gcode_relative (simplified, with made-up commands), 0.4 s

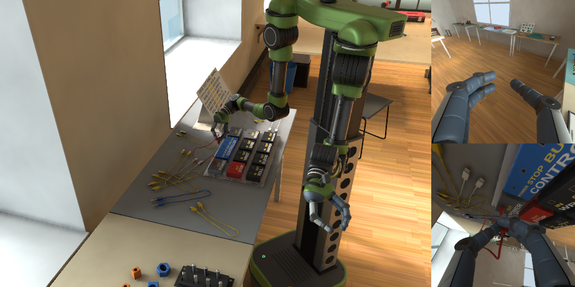R 280 -453 136, 46 52 -72, -88 40 -27, 0, tips 0 -10 146, 12 0 143, -12 12 147. L 470 638 512, 15 92 -35, 98 -19 -8, 24, tips 0 21 145, 12 -20 146, -12 -20 146. Base. Camera 1117 1204 1313, -37 -75 -55, -89 45 -2

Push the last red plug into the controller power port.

T1 G91 G1 X0.0 Y-0.1 Z-36.0 A0.0 B0.0 C0.0 S0.5
T1 M100 (thumb) 0.0 10.4 -6.8
T1 M100 (index) 0.0 -9.0 -4.5
T1 M100 (middle) 0.0 -7.9 -5.5
T2 G91 G1 X0.0 Y-0.3 Z0.1 A0.0 B0.0 C0.0 S24.2
